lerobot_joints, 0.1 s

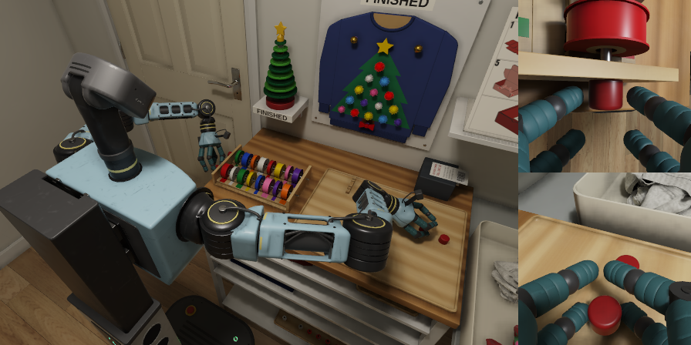R joints 89 71 -116 86 -155 72 21, 530 -622 50, 33 -81 -48, -93 -38 0, 3, tips 19 -12 129, 19 7 128, -19 18 131, -19 -19 131. L joints 81 37 -94 75 -58 89 -137, 452 124 38, -47 -39 -79, -85 -3 52, 30, tips 19 23 132, 19 -23 131, -19 -23 131, -19 23 131. Torso joints 640. Base. Camera -219 -510 802, 63 40 -66, 51 -86 -4
{"right_j1.pos": 88.9, "right_j2.pos": 70.7, "right_j3.pos": -115.6, "right_j4.pos": 86.2, "right_j5.pos": -155.0, "right_j6.pos": 71.9, "right_j7.pos": 21.4, "right_grip.pos": 2, "right_thumb_x.pos": 18.6, "right_thumb_y.pos": -11.7, "right_thumb_z.pos": 129.3, "right_index_x.pos": 18.6, "right_index_y.pos": 7.2, "right_index_z.pos": 128.4, "right_middle_x.pos": -18.6, "right_middle_y.pos": 18.3, "right_middle_z.pos": 130.9, "right_ring_x.pos": -18.6, "right_ring_y.pos": -18.6, "right_ring_z.pos": 131.0, "left_j1.pos": 81.5, "left_j2.pos": 36.6, "left_j3.pos": -93.8, "left_j4.pos": 75.1, "left_j5.pos": -57.8, "left_j6.pos": 88.6, "left_j7.pos": -136.6, "left_grip.pos": 27, "left_thumb_x.pos": 18.8, "left_thumb_y.pos": 23.2, "left_thumb_z.pos": 131.6, "left_index_x.pos": 18.6, "left_index_y.pos": -22.8, "left_index_z.pos": 131.4, "left_middle_x.pos": -18.6, "left_middle_y.pos": -22.9, "left_middle_z.pos": 131.3, "left_ring_x.pos": -18.6, "left_ring_y.pos": 22.9, "left_ring_z.pos": 131.3, "t1.pos": 639.9, "forward.pos": 0.0, "left.pos": 0.0, "turn_left.pos": 0.0}

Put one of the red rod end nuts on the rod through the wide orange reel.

{"right_j1.pos": 93.6, "right_j2.pos": 72.9, "right_j3.pos": -111.4, "right_j4.pos": 86.5, "right_j5.pos": -143.5, "right_j6.pos": 73.6, "right_j7.pos": 12.1, "right_grip.pos": 1, "right_thumb_x.pos": 18.6, "right_thumb_y.pos": -11.5, "right_thumb_z.pos": 129.3, "right_index_x.pos": 18.6, "right_index_y.pos": 6.2, "right_index_z.pos": 128.3, "right_middle_x.pos": -18.6, "right_middle_y.pos": 9.0, "right_middle_z.pos": 128.3, "right_ring_x.pos": -18.6, "right_ring_y.pos": -9.3, "right_ring_z.pos": 128.3, "left_j1.pos": 78.8, "left_j2.pos": 27.8, "left_j3.pos": -93.7, "left_j4.pos": 58.0, "left_j5.pos": -51.5, "left_j6.pos": 100.5, "left_j7.pos": -139.2, "left_grip.pos": 27, "left_thumb_x.pos": 18.7, "left_thumb_y.pos": 23.1, "left_thumb_z.pos": 131.8, "left_index_x.pos": 18.6, "left_index_y.pos": -23.2, "left_index_z.pos": 131.5, "left_middle_x.pos": -18.6, "left_middle_y.pos": -23.3, "left_middle_z.pos": 131.5, "left_ring_x.pos": -18.6, "left_ring_y.pos": 23.3, "left_ring_z.pos": 131.5, "t1.pos": 639.9, "forward.pos": -0.1, "left.pos": -0.2, "turn_left.pos": 0.0}
